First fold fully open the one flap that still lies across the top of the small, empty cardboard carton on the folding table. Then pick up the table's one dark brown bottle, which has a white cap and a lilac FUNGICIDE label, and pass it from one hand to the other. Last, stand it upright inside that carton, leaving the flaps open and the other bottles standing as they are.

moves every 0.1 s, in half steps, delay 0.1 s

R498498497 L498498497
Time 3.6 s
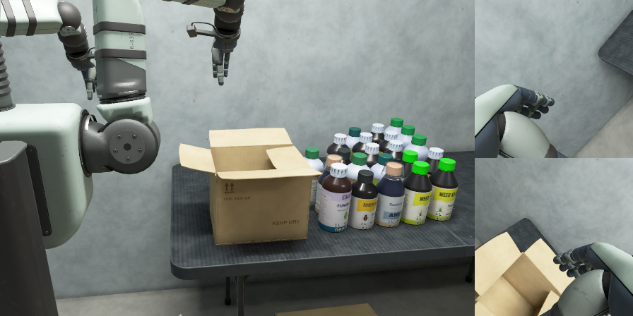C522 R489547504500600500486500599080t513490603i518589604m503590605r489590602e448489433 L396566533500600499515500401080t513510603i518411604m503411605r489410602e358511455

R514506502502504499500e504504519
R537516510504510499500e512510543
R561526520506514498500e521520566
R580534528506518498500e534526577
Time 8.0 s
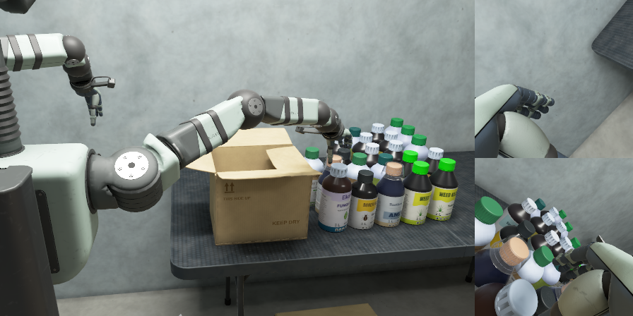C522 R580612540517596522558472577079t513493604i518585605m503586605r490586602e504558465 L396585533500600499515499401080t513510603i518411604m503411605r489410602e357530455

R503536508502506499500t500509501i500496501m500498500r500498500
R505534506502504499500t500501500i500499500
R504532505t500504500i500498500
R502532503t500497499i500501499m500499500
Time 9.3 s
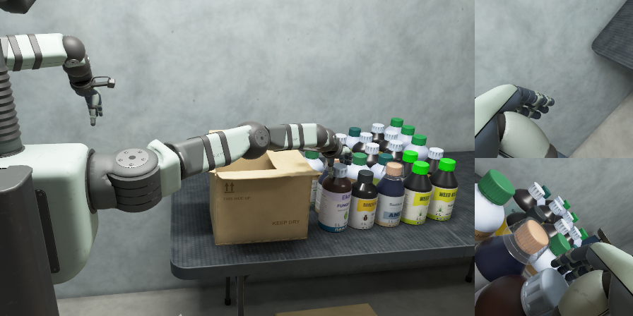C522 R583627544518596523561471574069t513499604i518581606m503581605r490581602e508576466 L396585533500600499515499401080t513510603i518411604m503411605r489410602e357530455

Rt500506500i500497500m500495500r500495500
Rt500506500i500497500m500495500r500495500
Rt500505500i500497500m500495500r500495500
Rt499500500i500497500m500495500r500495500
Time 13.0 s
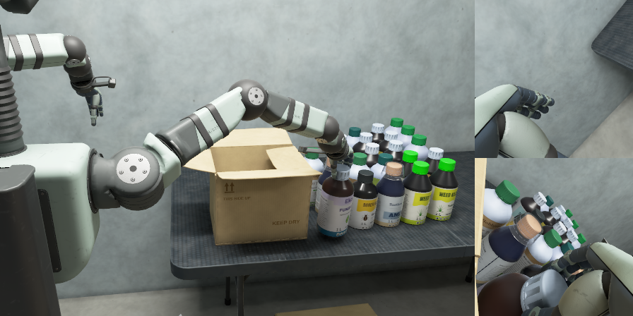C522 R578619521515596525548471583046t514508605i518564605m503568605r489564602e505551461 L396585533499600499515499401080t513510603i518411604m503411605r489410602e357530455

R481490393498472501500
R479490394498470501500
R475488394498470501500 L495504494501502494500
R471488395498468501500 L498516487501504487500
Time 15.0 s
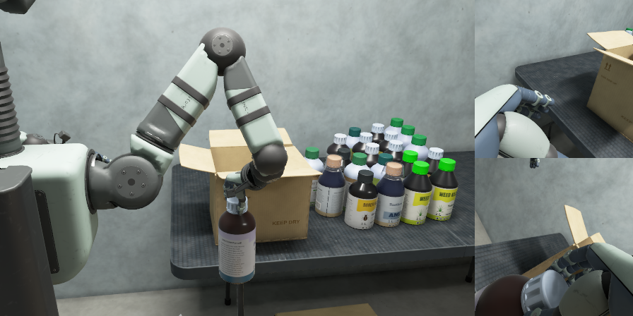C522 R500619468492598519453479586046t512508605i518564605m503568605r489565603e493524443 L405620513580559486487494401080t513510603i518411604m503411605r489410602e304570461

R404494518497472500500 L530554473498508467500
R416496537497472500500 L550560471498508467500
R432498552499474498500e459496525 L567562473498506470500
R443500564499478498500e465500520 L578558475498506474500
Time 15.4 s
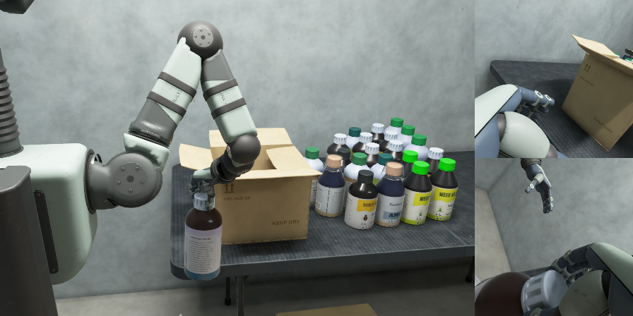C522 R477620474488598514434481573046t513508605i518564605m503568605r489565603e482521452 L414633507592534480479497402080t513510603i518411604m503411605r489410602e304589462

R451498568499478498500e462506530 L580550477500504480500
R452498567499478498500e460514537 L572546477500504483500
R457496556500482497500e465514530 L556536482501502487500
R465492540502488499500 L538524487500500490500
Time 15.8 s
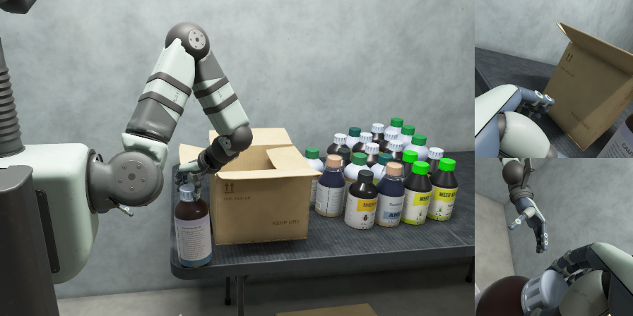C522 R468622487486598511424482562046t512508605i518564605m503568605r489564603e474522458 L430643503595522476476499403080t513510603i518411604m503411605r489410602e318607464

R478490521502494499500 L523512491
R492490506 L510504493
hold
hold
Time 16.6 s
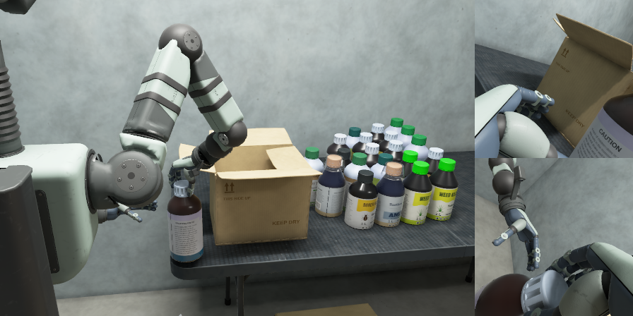C522 R463623494486598511420482558046t512508605i518564605m503568605r489564603e470523461 L436646502596517476476500403080t513510603i518411604m503411605r489410602e324612464

hold
R498490494
hold
hold
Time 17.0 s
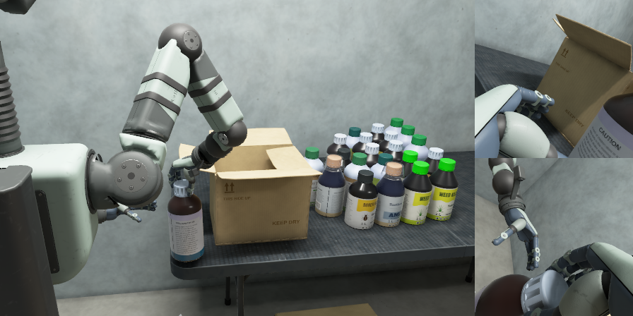C522 R463622494486598511420482558046t512508605i518564605m503568605r489564603e470523461 L436646501596517476476500403080t513510603i518411604m503411605r489410602e324612464

hold
hold
hold
hold
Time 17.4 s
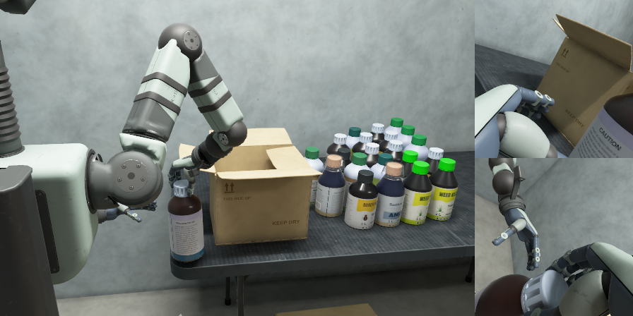C522 R463622494486598511420482558046t512508605i518564605m503568605r489564603e470523461 L436646501596517476476500403080t513510603i518411604m503411605r489410602e324612464

hold
Rt503545484i499477493m502486496r501492498
hold
R499494496500498500500
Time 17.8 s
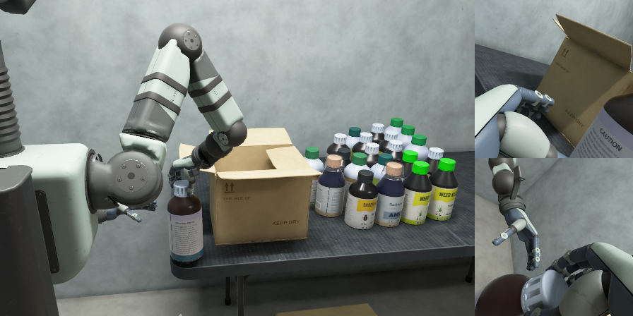C522 R463622494486598511420482558046t512508605i518564605m504568605r489564602e470523461 L436646501596517476476500403080t513510603i518411604m503411605r489410602e324612464

R503504498502498503500
R504514499505500506500
R503516498
R500510497501500502500
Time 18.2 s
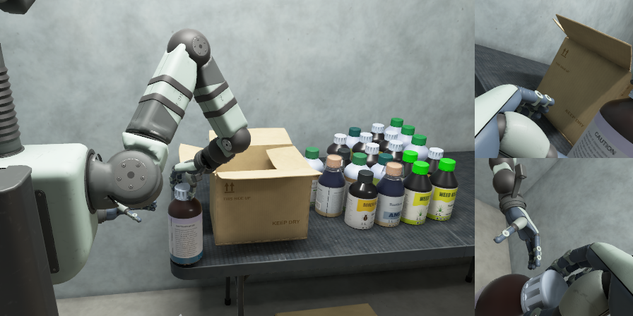C522 R464626494483598512420479557045t513508605i518564605m504568605r489564602e474526463 L436646501596517476476500403080t513510603i518411604m503411605r489410602e324612464

R498500497
R496500495t501531493i499485496m500492498r501495499 L495496496
Rt500508500i500496500m500498500r500499500
Rt500501500i500501500m500501500r500501500
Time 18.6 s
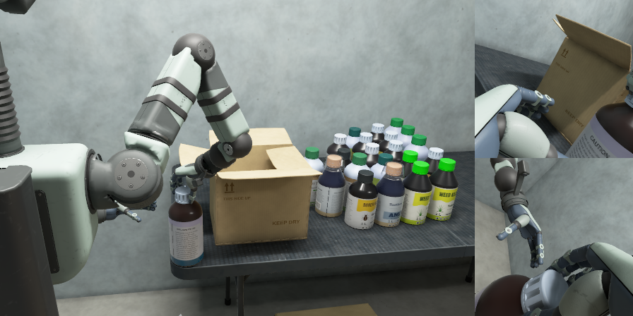C522 R463628494482598513420478557046t513507605i518564605m504567605r489564602e477528464 L435646501596517476476500403080t513510603i518411604m503411605r489410602e323612464

Rt500501500 L500500500500502500500
R499498498t500501500i500501500m500502500r500502500
Rt500501500i500501500r500502500
R499498498500500500500t500498499i500504500m500504500r500504500 L498498497
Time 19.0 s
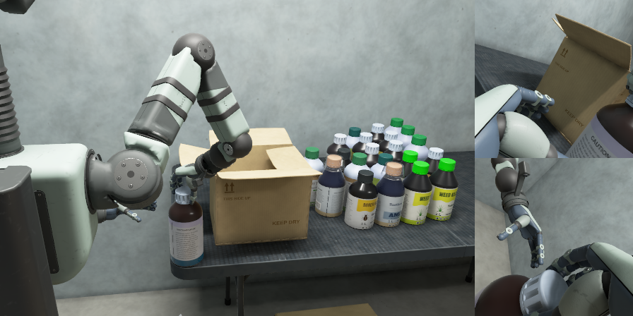C522 R464628494482598513420478557051t513504605i518566605m504569605r489565602e477528464 L435646501595517475475500403080t513510603i518411604m503411605r489410602e324612464

Rt499496499i499508500m500507500r500507500
Rt499495499i499510500m500510500r500509500
Rt499496500i500509500m499509500r500509500
Rt500499501i500505500
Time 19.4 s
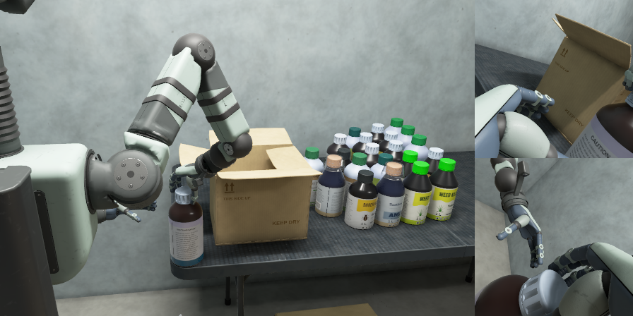C522 R464627494482598513421478557064t512500604i518574606m504578605r489574602e477528464 L435646501595517475475500403080t513510603i518411604m503411605r489410602e324612464

Rt500501501m499501500
Rt500502500m500499500
Rt500502500m500498500
Rm500497500
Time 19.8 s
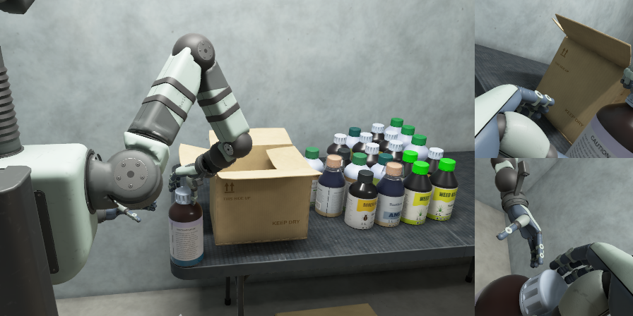C522 R464628494482598512421478557066t512500604i518578606m503580605r489578602e477528464 L435646501595517475475500403080t513510603i518411604m503411605r489410602e324612464

hold
hold
R498476497500502500500
R499450498500504500500
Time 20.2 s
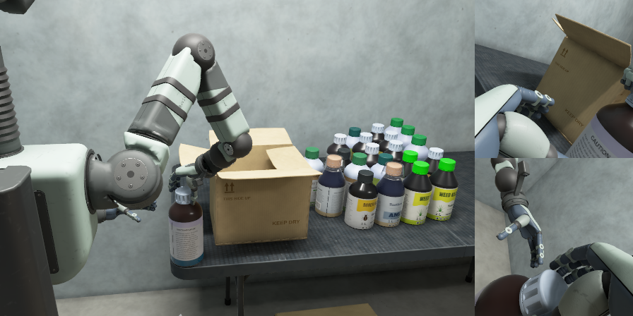C522 R464627494482598512421478557064t512501604i518578606m503578605r489578602e477528464 L435646501595517475475500403080t513510603i518411604m503411605r489410602e324612464

R496430498500508500500
R498418497498514501500
R501412502496522501500
R506416505496528501500
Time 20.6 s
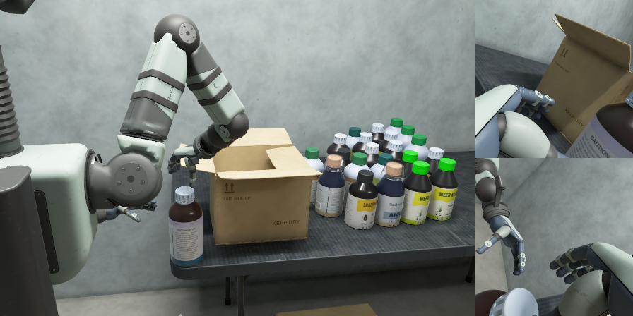C522 R464611494483598513426478564064t512501604i518578606m503578605r489578602e470519455 L435646501595517475475500403080t513510603i518411604m503411605r489410602e324612464

R514442512496532501500
R520472517496534501500
R524488522494536499500
R525494524494536499500e468502511
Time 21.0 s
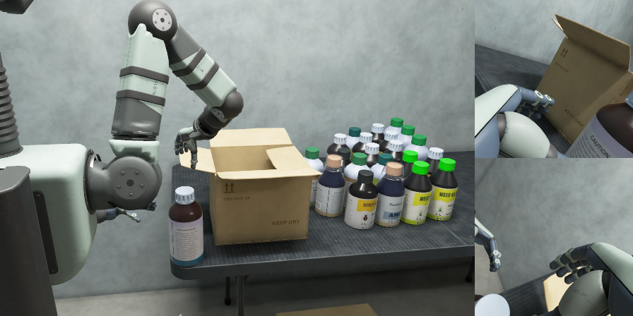C522 R467601497485598513441481579064t512501604i518578606m503578605r489578602e460512445 L435646501595517475475500403080t513510603i518411604m503411605r489410602e324612464

R524496522496534498500e462508525
R525496521496534498500e456512532
R524496522496536501500e459512525
R524496522496536501500e465510516
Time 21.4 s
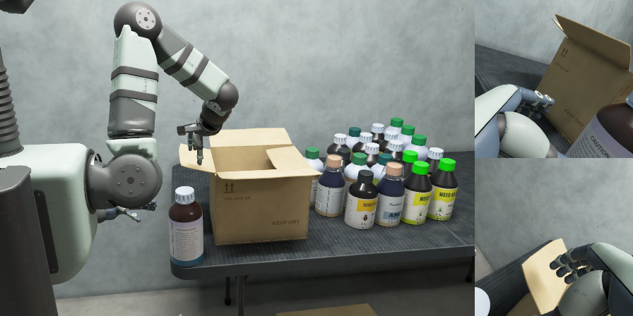C522 R473600503490599513468485593064t512501604i518578606m503578605r489578602e452513449 L435646501595517475475500403080t513510603i518411604m503411605r489410602e324612464

R525496521494534499500e465510513
R525496521494534499500e463510514
R524496522496536498500e462512515
R524496522497536500500e463514514 L499498498
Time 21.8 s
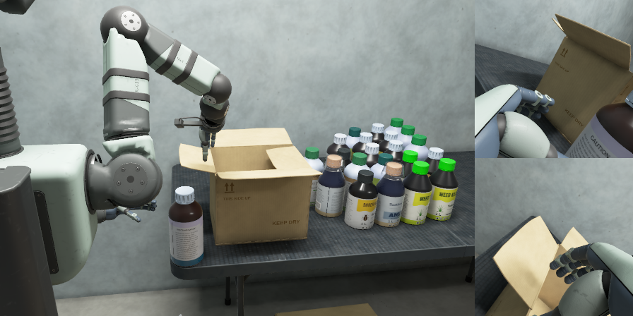C522 R479599509493599511494489599064t512501604i518578606m503578605r489578602e444515452 L435646501595517475475500403080t513510603i518411604m503411605r489410602e324612464

R524498520496536501500e469512512
R525500521494536499500e472512513
R523504521494534499500e470518520
R523510521494534499500
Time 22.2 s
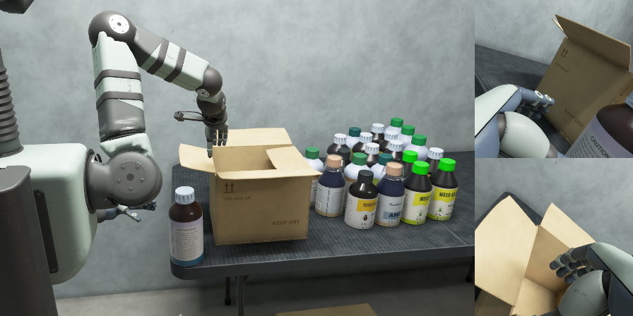C522 R485600514496600509521492597064t512501604i518578606m503578605r489578602e438517454 L435646501595517475475500403080t513510603i518411604m503411605r489410602e324612464

R523516521494536499500
R523520521494536499500
R523524518496536498500e486524525
R523526518497536500500e497518520
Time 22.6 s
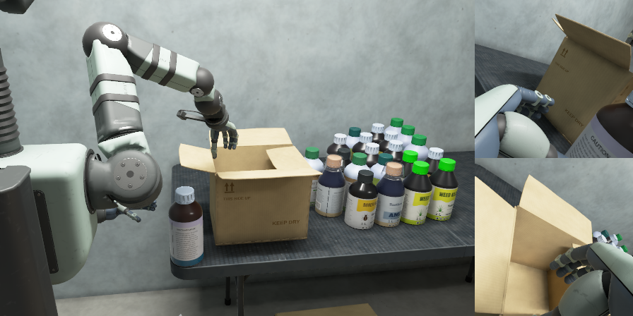C522 R490604519498600505546496589064t512501604i518578606m503578605r489578602e432523460 L435646501595517475475500403080t513510603i518411604m503411605r489410602e324612464

R521526519496534501500e504514519
R523526518494534499500e508514521
R522522516494532499500e510514520
R516520515496528498500e508518521
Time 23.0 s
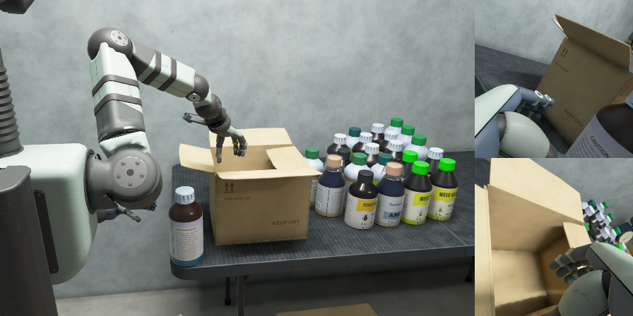C522 R494609523499600502566499576064t512501604i518578606m503578605r489578602e433526464 L435646501595517475475500403080t513510603i518411604m503411605r489410602e324612464

R513516511497522500500e503518520
R509508506500514500500
R503502500500506500500
R499500498500502500500
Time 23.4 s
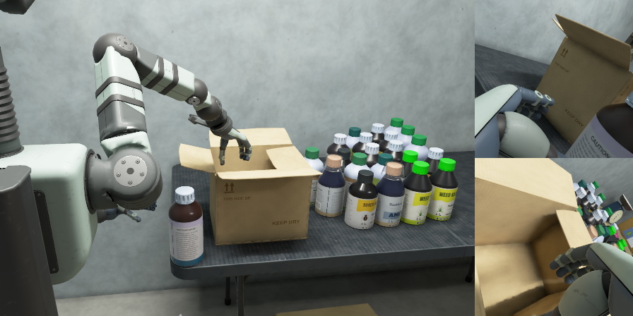C522 R498613526500600500577500563064t512501604i518578606m503578605r489578602e434529468 L435646501595517475475500403080t513510603i518411604m503411605r489410602e324612464

hold
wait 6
Rt504502501i500503499m500501500
Rt525516500i501512497m500509501r500504500
Rt544538490i503530488m500525498r499516497
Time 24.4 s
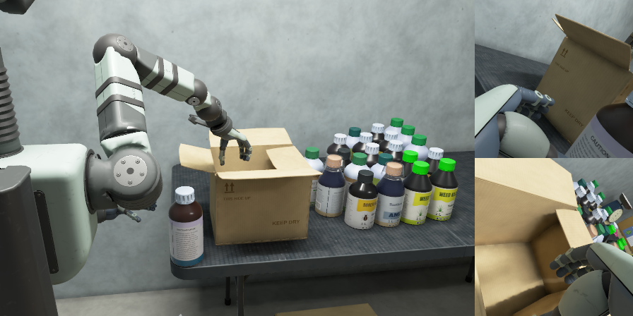C522 R498613526500600500578500563064t513501605i518578605m503578605r489578602e434529468 L435646501595517475475500403080t513510603i518411604m503411605r489410602e324612464

Rt544558474i504533483m500537491r498527493
Rt518567462i504528481m500539482r497536482
Rt493554465i502515487m500523487r497528483
Rt482532480i501508492
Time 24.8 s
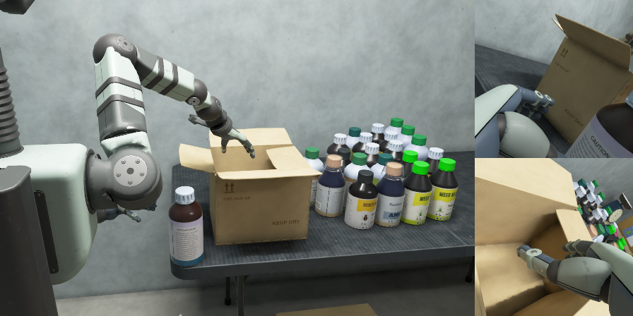C522 R498613526500600500578500563046t565555583i521612590m503615598r487605595e434529468 L435646501595517475475500403080t513510603i518411604m503411605r489410602e324612464

Rt490511493m500506494r499506494
Rt493504498i500502498
R501514502
R504544505499500498500m500502497
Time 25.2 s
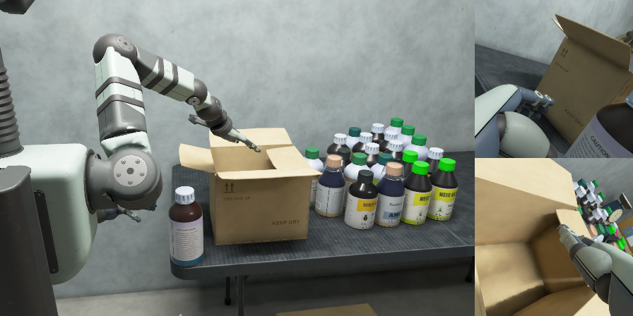C522 R498613526500600500578500563025t550585563i522620582m503627588r485621583e434529468 L435646501595517475475500403080t513510603i518411604m503411605r489410602e324612464

R505566506t499501500
R507568502
R513560501m500501498
R522550499
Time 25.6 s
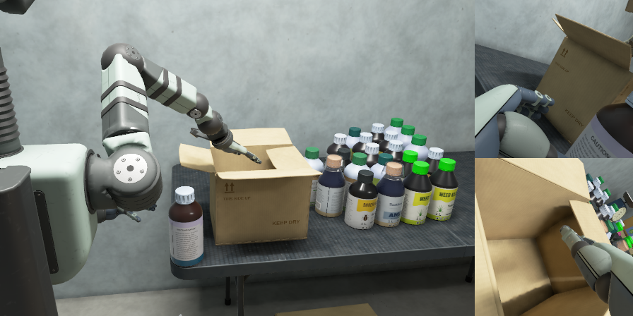C522 R499626528500600500578500563025t547587563i522621581m503628587r485622582e436536474 L435646501595517475475500403080t513510603i518411604m503411605r489410602e324612464

R533536501
R544520503t501500500
R551508505
R554502506
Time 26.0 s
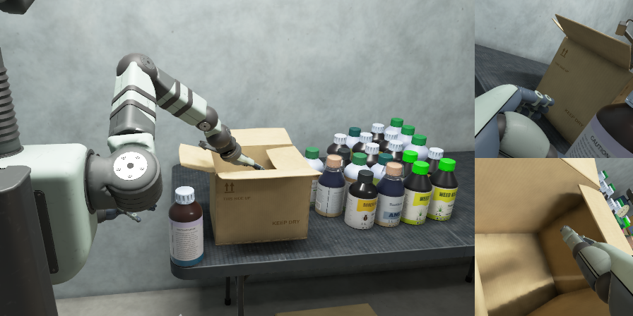C522 R506634529500600500578500563024t547587563i522621581m503627588r485622582e443541480 L435646501595517475475500403080t513510603i518411604m503411605r489410602e324612464

R545494504t498501500
R534484502t497501500
R520470500
R509456499t499500500
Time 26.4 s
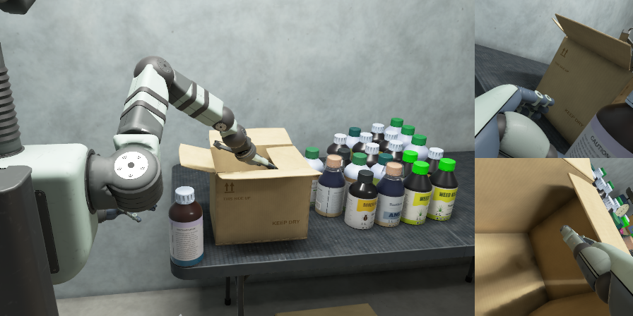C522 R516633530500600500578500563024t546587563i522621581m503627588r485622582e451542481 L435646501595517475475500403080t513510603i518411604m503411605r489410602e324612464

R502444499t501500500e492478486
R499436498e488474484
R504430499t501500500e497472480
R517426500e509472479
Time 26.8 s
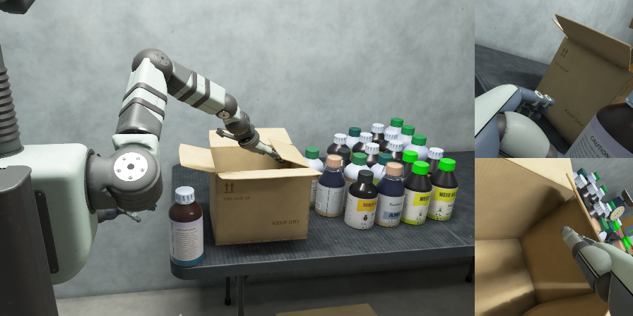C522 R518624531500600500578500563024t546587563i522621581m503627588r485622582e451537478 L435646501595517475475500403080t513510603i518411604m503411605r489410602e324612464

R533432501t501500500
R547440503
R559454506t499500500
R568468508t498501500
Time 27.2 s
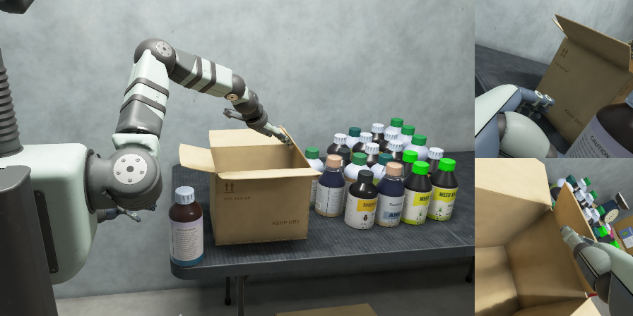C522 R523609531500600500578500563024t547587563i522621581m503627588r485621582e455532474 L435646501595517475475500403080t513510603i518411604m503411605r489410602e324612464

R570484508t497501500
R569500509t496502500
R565514507t499500500
R556524506t501500500
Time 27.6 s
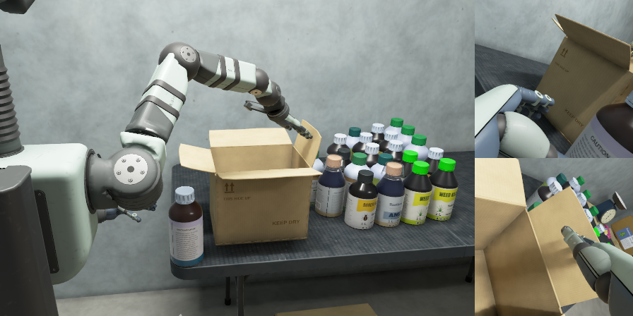C522 R540604534500600500578500563023t545588563i522621581m503627588r485621582e469535473 L435646501595517475475500403080t513510603i518411604m503411605r489410602e324612464

R548534505t499500500
R540540503t501500500
R528540502t499500500
R517536500t501500500
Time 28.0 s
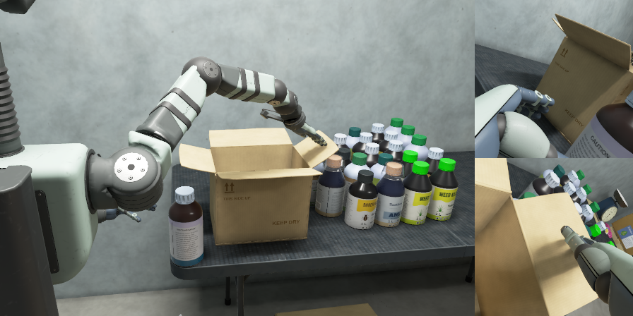C522 R552612536500600500578500562024t546587563i522621581m503627588r485621582e481543475 L435646501595517475475500403080t513510603i518411604m503411605r489410602e324612464

R507524500
R500508497t501500500
hold
R498496497
